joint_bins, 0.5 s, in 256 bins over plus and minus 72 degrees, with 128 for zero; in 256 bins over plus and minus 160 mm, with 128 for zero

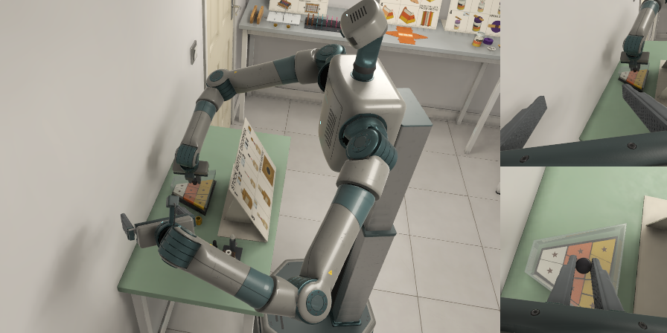R joints 67 21 -97 88 64 -101 -10, 569 -182 86, -7 -45 -89, -99 16 0, 25. L joints 45 51 -14 92 -75 82 -51, 669 325 459, 34 -81 -48, -94 -32 -11, 128. Torso joints 928. Base. Camera 522 1122 1350, -10 -73 -67, -99 9 5

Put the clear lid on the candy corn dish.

128 127 128 127 128 128 128 29 128 128 128 128 128 128 128 255 128 128 128 128
